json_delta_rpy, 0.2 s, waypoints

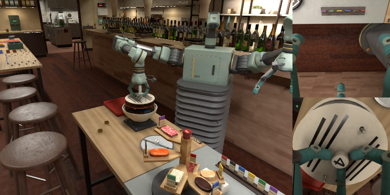R 379 -299 953, 0 0 -100, 89 -45 0, 36, tips 0 -26 133, 22 13 133, -23 13 133. L 527 364 1141, 0 0 -100, 0 -100 0, 142, tips 0 82 147, 71 -41 147, -71 -41 147. Base. Camera 1375 259 1411, -82 -43 -37, -46 89 0

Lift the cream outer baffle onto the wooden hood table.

{"right": {"position": {"x": 0.3, "y": -0.3, "z": 0.0}, "grip": 0.20, "thumb": {"thumb_x": 0.0, "thumb_y": 5.0, "thumb_z": 0.0}, "index": {"index_x": -4.0, "index_y": -3.0, "index_z": 0.0}, "middle": {"middle_x": 4.5, "middle_y": -2.5, "middle_z": 0.0}}, "left": {"position": {"x": 0.2, "y": -0.2, "z": 0.0}}}
